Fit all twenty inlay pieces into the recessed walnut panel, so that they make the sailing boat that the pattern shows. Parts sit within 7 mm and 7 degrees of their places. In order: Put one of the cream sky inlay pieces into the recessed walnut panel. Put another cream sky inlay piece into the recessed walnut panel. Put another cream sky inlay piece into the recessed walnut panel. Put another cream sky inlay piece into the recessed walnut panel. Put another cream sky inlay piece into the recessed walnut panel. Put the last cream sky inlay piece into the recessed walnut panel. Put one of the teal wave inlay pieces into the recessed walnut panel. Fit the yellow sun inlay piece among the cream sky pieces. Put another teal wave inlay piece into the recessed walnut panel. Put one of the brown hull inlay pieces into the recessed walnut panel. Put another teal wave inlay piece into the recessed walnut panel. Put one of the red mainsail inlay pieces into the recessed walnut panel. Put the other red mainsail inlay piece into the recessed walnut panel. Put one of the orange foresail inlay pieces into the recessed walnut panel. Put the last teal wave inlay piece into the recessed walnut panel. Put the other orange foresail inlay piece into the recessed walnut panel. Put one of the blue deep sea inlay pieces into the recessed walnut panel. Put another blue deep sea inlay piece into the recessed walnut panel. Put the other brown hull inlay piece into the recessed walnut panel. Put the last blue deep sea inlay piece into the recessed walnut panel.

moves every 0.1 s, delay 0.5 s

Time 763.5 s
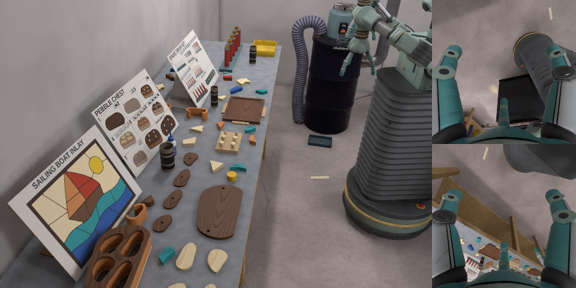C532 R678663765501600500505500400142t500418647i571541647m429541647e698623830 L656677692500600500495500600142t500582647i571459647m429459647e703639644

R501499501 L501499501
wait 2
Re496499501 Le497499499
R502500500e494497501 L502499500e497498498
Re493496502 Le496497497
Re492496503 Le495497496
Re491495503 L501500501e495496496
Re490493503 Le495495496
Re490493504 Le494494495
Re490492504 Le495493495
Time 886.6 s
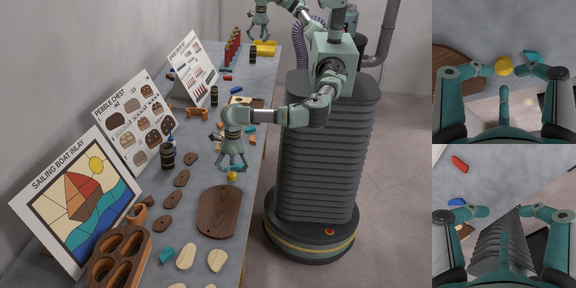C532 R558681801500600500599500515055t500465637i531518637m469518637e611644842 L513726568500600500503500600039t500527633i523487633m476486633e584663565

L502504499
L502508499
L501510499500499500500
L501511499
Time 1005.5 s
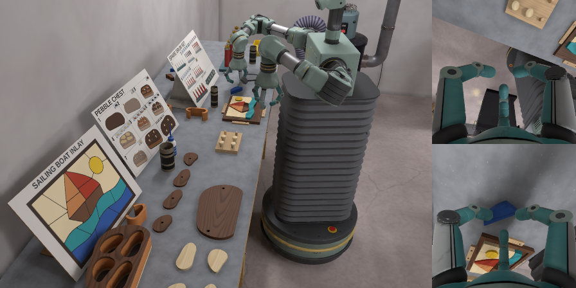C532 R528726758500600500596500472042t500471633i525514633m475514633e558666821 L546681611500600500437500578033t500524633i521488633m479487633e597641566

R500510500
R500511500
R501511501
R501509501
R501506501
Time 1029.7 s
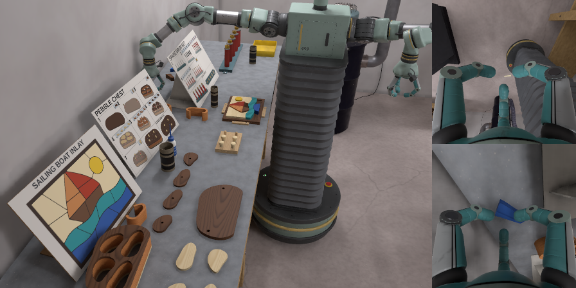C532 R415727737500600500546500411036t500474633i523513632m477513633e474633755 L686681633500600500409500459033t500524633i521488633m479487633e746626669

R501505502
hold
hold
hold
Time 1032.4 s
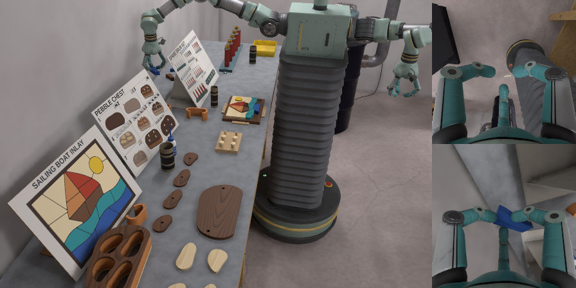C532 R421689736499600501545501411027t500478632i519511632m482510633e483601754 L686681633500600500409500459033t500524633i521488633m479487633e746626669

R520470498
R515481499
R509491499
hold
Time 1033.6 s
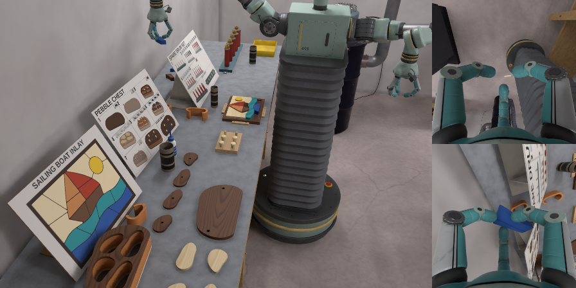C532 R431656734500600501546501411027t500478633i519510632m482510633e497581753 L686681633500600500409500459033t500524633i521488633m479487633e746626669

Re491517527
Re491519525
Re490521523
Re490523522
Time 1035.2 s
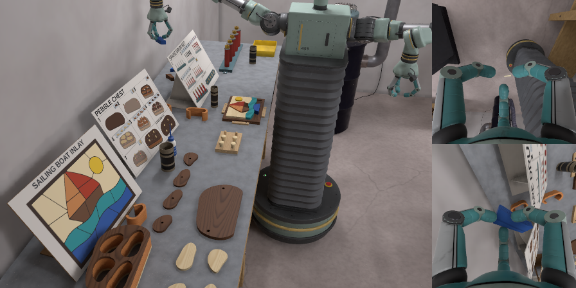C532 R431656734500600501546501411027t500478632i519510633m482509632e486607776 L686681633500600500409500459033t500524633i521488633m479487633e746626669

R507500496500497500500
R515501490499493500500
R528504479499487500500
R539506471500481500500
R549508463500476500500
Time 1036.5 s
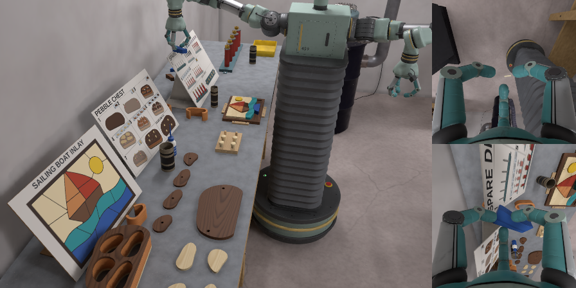C532 R458663712499600501582501442027t500478632i519510633m482509632e483617777 L686681633500600500409500459033t500524633i521488633m479487633e746626669

R549540462500475499500
R549541463500476499500e492573444
R549540463499476499500
R549539463499476500500m503500499
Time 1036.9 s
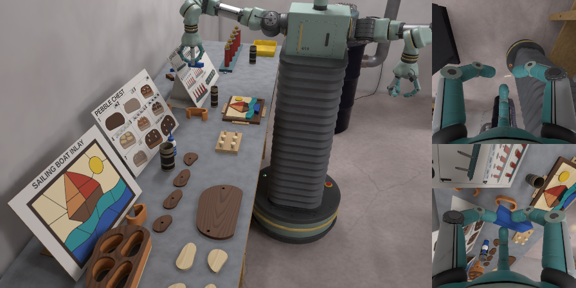C532 R475677698499600500596501470027t500478632i519510633m482509632e478628768 L686681633500600500409500459033t500524633i521488633m479487633e746626669

R549539463499475500500e507540447
R548539463499476500500e510531447
R545536465499477500500e512525450
R539531470500480500500e513522456
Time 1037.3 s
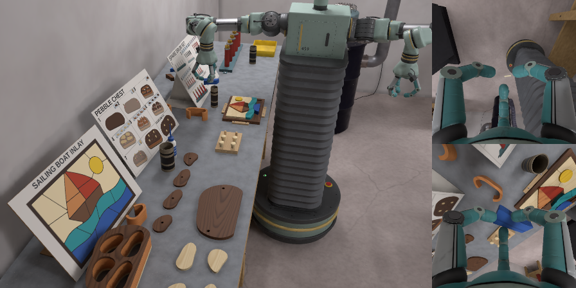C532 R495694683501600500600499505027t500478632i519510633m482509632e474651750 L686681633500600500409500459033t500524633i521488633m479487633e746626669

R532525476500484500500e512516464
R522518484499489500500e509509475
R514511491499493500500e505504485
R507505497
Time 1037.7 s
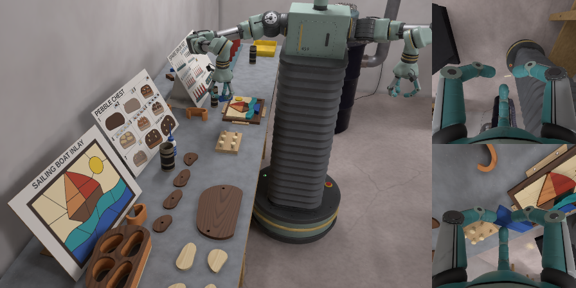C532 R512709669500600500594500534027t500478632i519510632m482510633e477664731 L686681633500600500409500459033t500524633i521488633m479487633e746626670

hold
hold
hold
hold
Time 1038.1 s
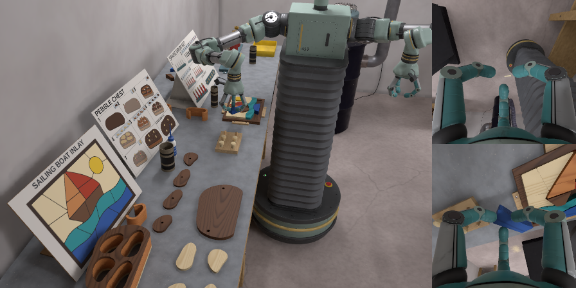C532 R519715663500600500589500546027t500478632i519510632m482510633e480668721 L686681633500600500409500459033t500524633i521488633m479487633e746626670

hold
R498499501m504500499
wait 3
B499500500
B491500499
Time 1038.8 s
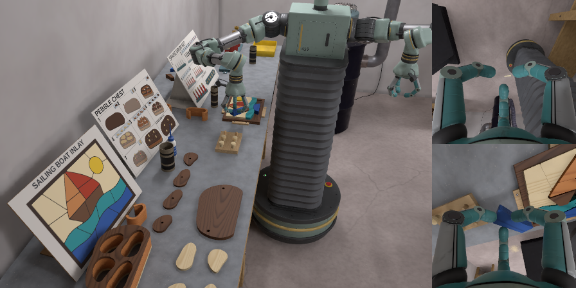C532 R520716663500600500589500547027t500478632i519510633m482510633e481668720 L686681633500600500409500459033t500524633i521488633m479487633e746626670

B477499496
B463499493
B452499491
B445499490
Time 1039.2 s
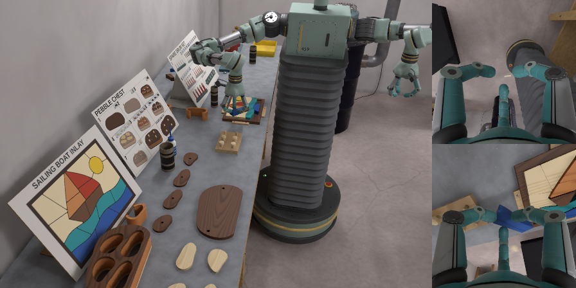C532 R519716663500600500589500546027t500478632i519510633m482510633e481668721 L686681633500600500409500459033t500524633i521488633m479487633e746626670

B445499489
B451499490
B463499493
B478499496
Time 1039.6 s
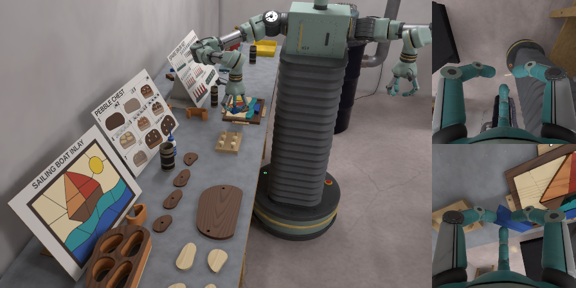C532 R520716674500600501589499545027t500478632i519510633m482510633e483668738 L687681642500600501408500460033t500524633i521488633m479487633e749627682

Rm504500498
hold
hold
hold
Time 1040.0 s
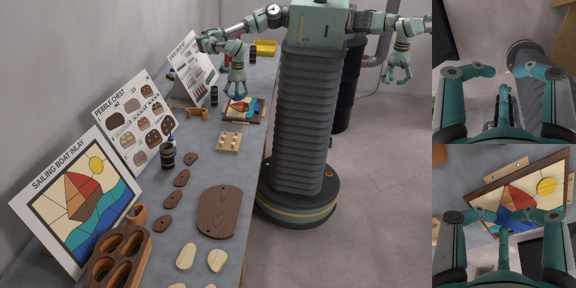C532 R524715702500600499591500543027t500478632i519510633m482510633e488668761 L689680665500600499407500463033t500524633i521488633m479487633e750626698

hold
hold
hold
hold
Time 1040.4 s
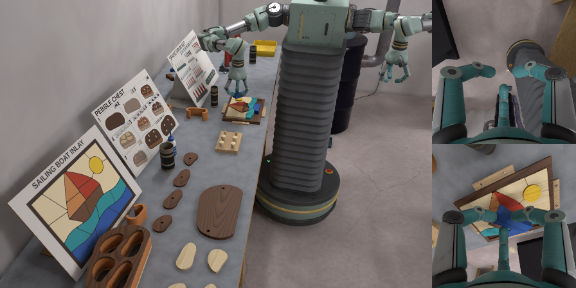C532 R524716703500600500591500542027t500478632i520510633m482510633e488668763 L689681665500600500407500463033t500524633i521488633m479487633e750626699

hold
hold
R500499501500499500500
hold
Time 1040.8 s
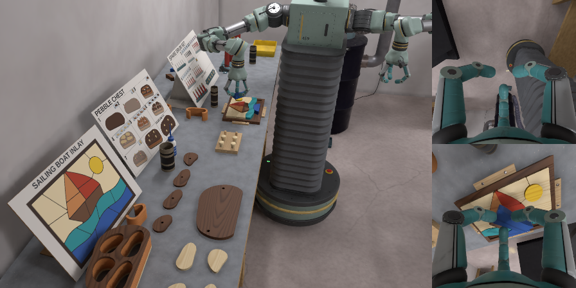C532 R524715705500600500591500542027t500478632i520510633m482510633e488668764 L689681667500600500407500463033t500524633i521488633m479487633e751626700

R502499500
R506500494500495500500
R512501485500487500500
R521503473500476500500
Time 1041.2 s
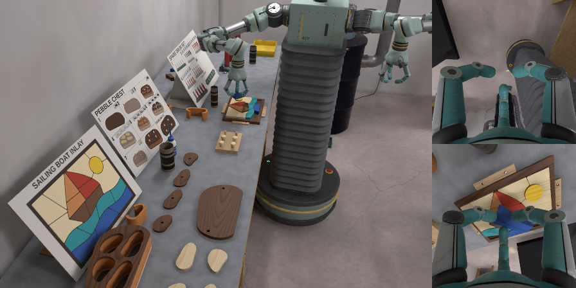C532 R524716704500600500591500542027t500478632i520510633m482510633e488668764 L689681666500600500407500463033t500524633i521488633m479487633e751626700

R529505462500468500500
R535506455499462500500
R535508455499461501500
R531511461499466501500
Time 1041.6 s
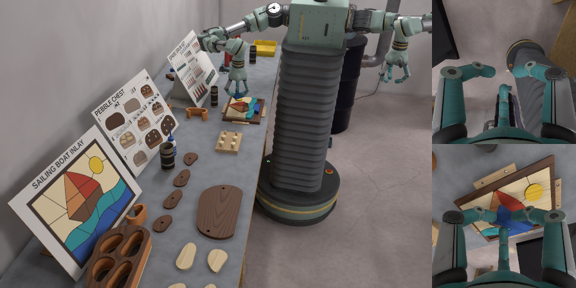C532 R525716703500600500589500546027t500478632i520510633m482510633e489668761 L689681666500600500407500463033t500524633i521488633m479487633e751626700

R524512471499473500500
R516510481499482500500
R509507490499489500500
R503503496
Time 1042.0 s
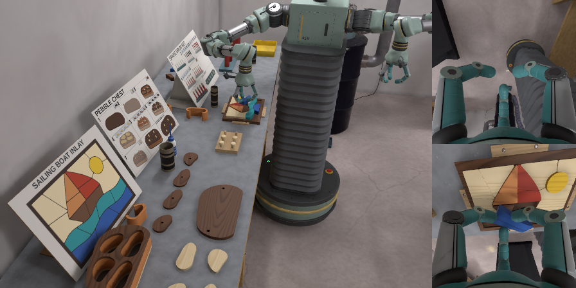C532 R535718689501600500564499577027t500478632i520510633m482510633e496669743 L689681666500600500407500463033t500524633i521488633m479487633e751626700

hold
hold
R500499501
hold
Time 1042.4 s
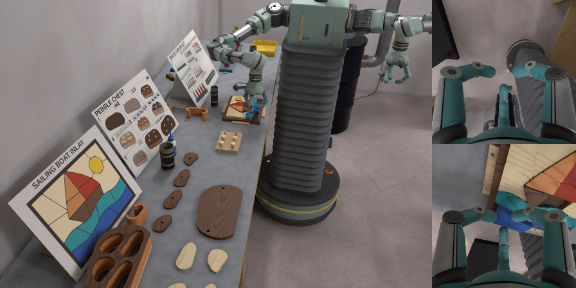C532 R544723678500600500536500593027t500478632i520510633m482510633e502670734 L689681666500600500407500463033t500524633i521488633m479487633e751626700

hold
R501501501499499500500
R501503501
R501505501499499500500e500500500
R500506501e500499499
R500507501
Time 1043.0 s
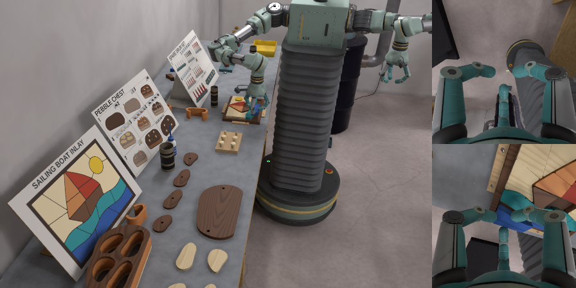C532 R544723677500600499534501594027t500478632i520510633m482510633e502670734 L689681666500600500407500463033t500524633i521488633m479487633e751626700

R500508501
R500508501
R499507502
R499504503
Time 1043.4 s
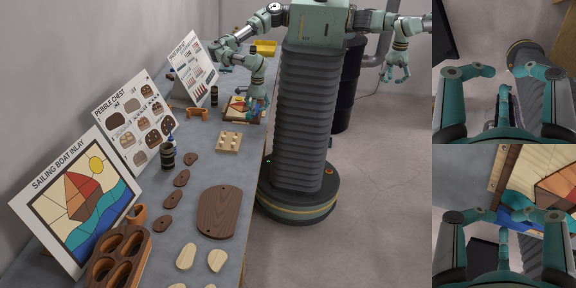C532 R544725677500600498533502594027t500478632i520510633m482510633e502670734 L689681666500600500407500463033t500524633i521488633m479487633e751626700

R498501504
hold
R499499502
R500501501
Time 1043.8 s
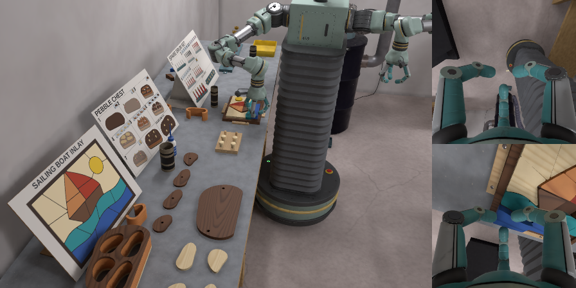C532 R544729677500600499533501594027t500478632i520510633m482510633e502671734 L689681666500600500407500463033t500524633i521488633m479487633e751626700

R500502501
R500502501
R500501501
hold
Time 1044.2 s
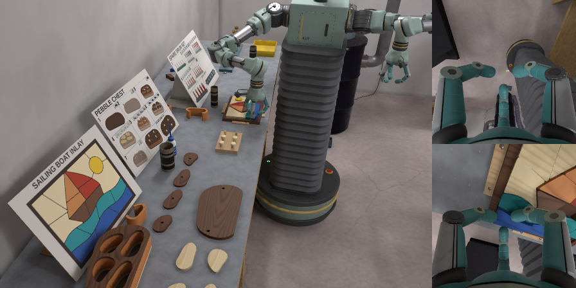C532 R544729678500600498533501594027t500478632i520510633m482510633e502672735 L689681666500600500407500463033t500524633i521488633m479487633e751626700

hold
hold
Rt500501500i497499499m502500499
R500499501t500501500i499500500m501500500
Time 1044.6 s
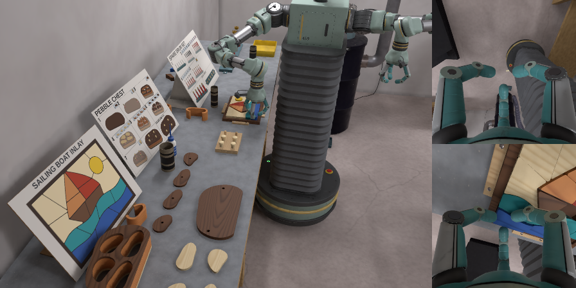C532 R544730678500600499533501594027t500478632i520510633m482510633e502672735 L689681666500600500407500463033t500524633i521488633m479487633e751626700

Rt500499500i501501500m499501500
Rt500497500i503501500m497501500
Ri503501500m497501500
Ri501501500m497502500
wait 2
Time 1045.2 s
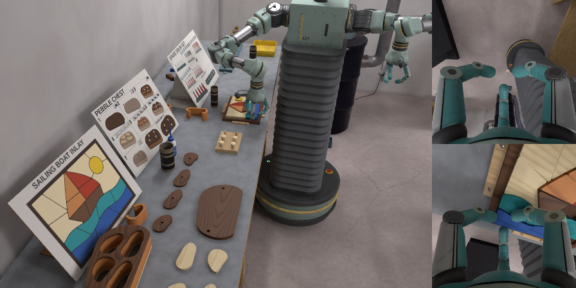C532 R544730677500600499533501594027t500478633i520511633m482510633e502672735 L689681666500600500407500463033t500524633i521488633m479487633e751626700

R500498501
R500496501
R500493501
R500491502
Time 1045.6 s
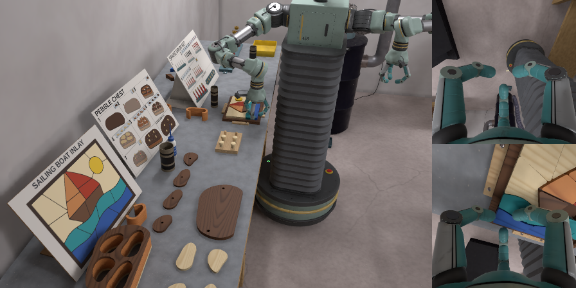C532 R544730677500600499533501594033t500475633i522512633m478512633e502672735 L689681666500600500407500463033t500524633i521488633m479487633e751626700

R499491502
hold
R499497501
hold
hold
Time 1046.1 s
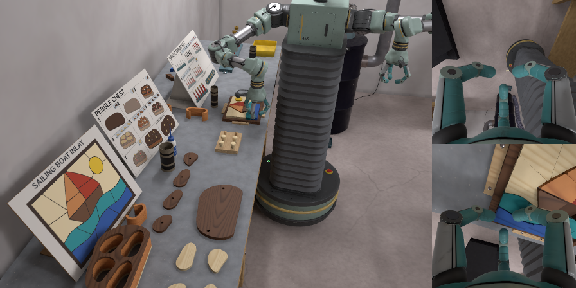C532 R544729678500600499533501594034t500475633i522512633m478512633e502672735 L689681666500600500407500463033t500524633i521488633m479487633e751626700

R497493505500502500500
R492486510500505500500
R481476521499511499500
R472471531499516499500
R464466541500521499500
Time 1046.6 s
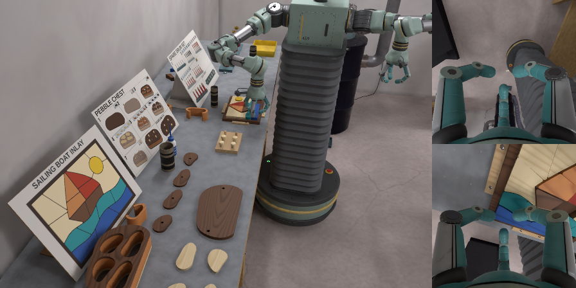C532 R544727678500600499533501594034t500475633i522512633m478512633e502671734 L689681666500600500407500463033t500524633i521488633m479487633e751626700

R460464546500524499500
R457463548501526500500
R457463548501526500500
R458463547501526500500
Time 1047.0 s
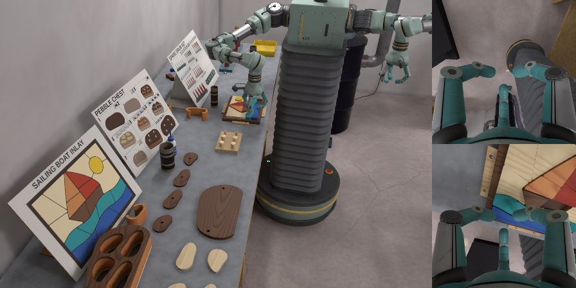C532 R539721683500600498544502590034t500475633i522512633m478512633e496667741 L689681666500600500407500463033t500524633i521488633m479487633e751626700

R458463547501526499500
R458463547501526499500
R458463548501526499500
R458463548500526500500
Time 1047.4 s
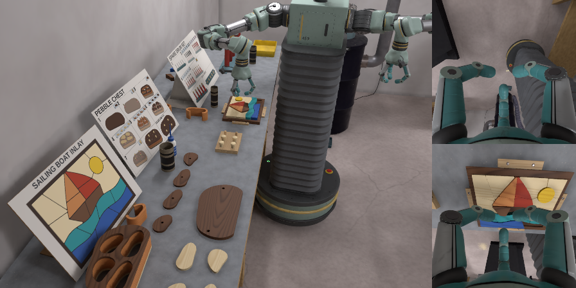C532 R524708700500600498569502572034t500475633i522512633m478512633e487659760 L689681666500600500407500463033t500524633i521488633m479487633e751626700

R458463548500526500500
R458463548501526500500
R458463548501526500500
R459463547501526500500
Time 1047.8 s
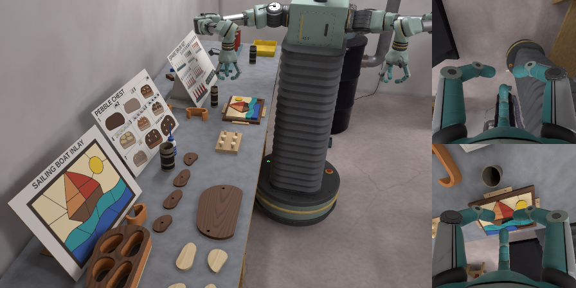C532 R507693719500600498591500542034t500475633i522512633m478512633e482649782 L689681666500600500407500463033t500524633i521488633m479487633e751626700

R459463547500526500500
R458464548501526500500
R457466549501526500500
R457473550501527500500
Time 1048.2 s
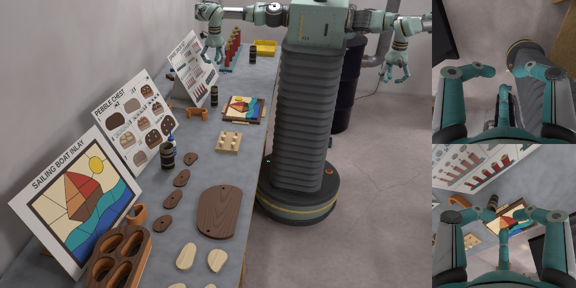C532 R491680736500600499599500511034t500475633i522512633m478512633e484640802 L689681666500600500407500463033t500524633i521488633m479487633e751626700

R456480552501528501500
R454486553501529501500
R453489554501529501500
R454491553500529500500
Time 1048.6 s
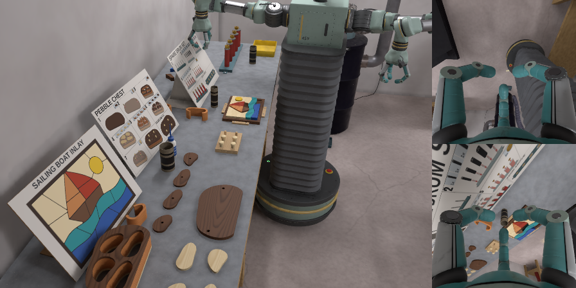C532 R478669751500600499598499482034t500475633i522512633m478512633e489633817 L689681666500600500407500463033t500524633i521488633m479487633e751626700

R454491553500529500500
R455491552501528501500
R457491550501527501500
R463492543501524501500
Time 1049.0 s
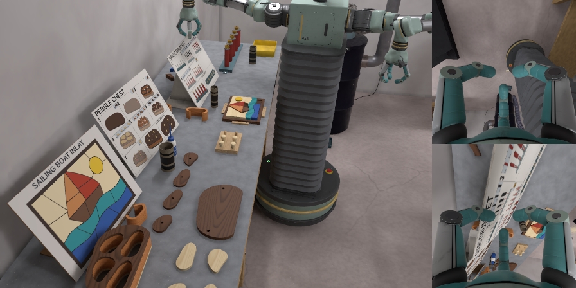C532 R459663772500600499583500445034t500475633i522512633m478512633e495627827 L689681666500600500407500463033t500524633i521488633m479487633e751626700

R471493535500519501500
R480495525501513501500
R488497516501508501500
R495498508
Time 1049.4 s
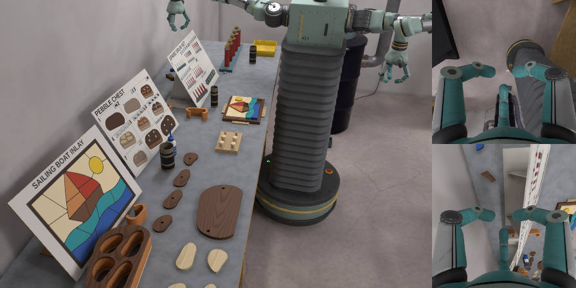C532 R444660788500600500563499422034t500475633i522512633m478512633e497622829 L689681666500600500407500463033t500524633i521488633m479487633e751626700

R499498503
hold
hold
hold
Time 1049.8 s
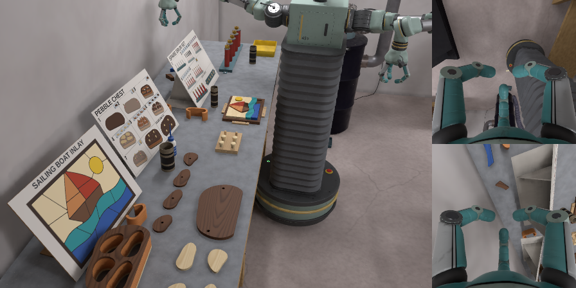C532 R435659798500600500546500411034t500475633i522512633m478512633e496620827 L689681666500600500407500463033t500524633i521488633m479487633e751626699

hold
hold
R502498501
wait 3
Re503491500
Re506483500
